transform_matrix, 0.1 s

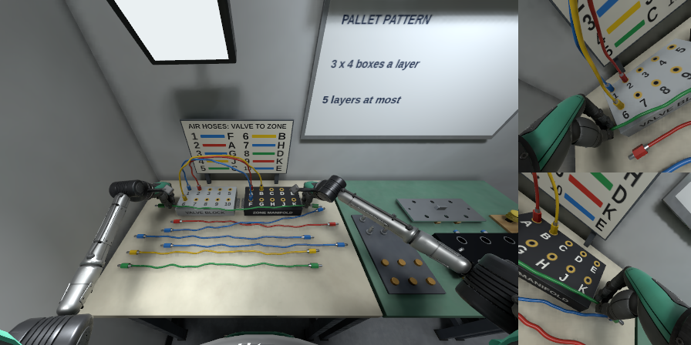R 545 -192 62, 2 2 -100, 100 -1 2, 1, tips 15 34 127, 24 49 125, 7 50 126, -10 43 56, -22 41 51. L 540 360 63, 1 -2 -100, -100 -1 -1, 1, tips 15 -36 126, 24 -51 126, 7 -53 127, -10 -43 56, -22 -42 51. Base. Head 0 40. Camera 90 0 616, 76 0 -65, 0 -100 0
right matrix: 0.006 1.000 0.016 0.545 1.000 -0.006 0.019 -0.192 0.019 0.016 -1.000 0.062; gripper: 0.001; thumb: 0.015 0.034 0.127; index: 0.024 0.049 0.125; middle: 0.007 0.050 0.126; ring: -0.010 0.043 0.056; little: -0.022 0.041 0.051
left matrix: 0.014 -1.000 0.008 0.540 -1.000 -0.014 -0.016 0.360 0.017 -0.008 -1.000 0.063; gripper: 0.001; thumb: 0.015 -0.036 0.126; index: 0.024 -0.051 0.126; middle: 0.007 -0.053 0.127; ring: -0.010 -0.043 0.056; little: -0.022 -0.042 0.051
base: 0.000 0.000 0.000
head: 0.001 0.699

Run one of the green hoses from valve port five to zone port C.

right matrix: 0.008 1.000 0.020 0.546 1.000 -0.008 0.019 -0.192 0.019 0.020 -1.000 0.061; gripper: 0.000; thumb: 0.016 0.054 0.121; index: 0.022 0.043 0.123; middle: 0.006 0.042 0.122; ring: -0.010 0.044 0.055; little: -0.021 0.041 0.052
left matrix: 0.007 -1.000 0.015 0.540 -1.000 -0.008 -0.018 0.360 0.018 -0.015 -1.000 0.062; gripper: 0.000; thumb: 0.016 -0.053 0.121; index: 0.022 -0.044 0.123; middle: 0.006 -0.046 0.123
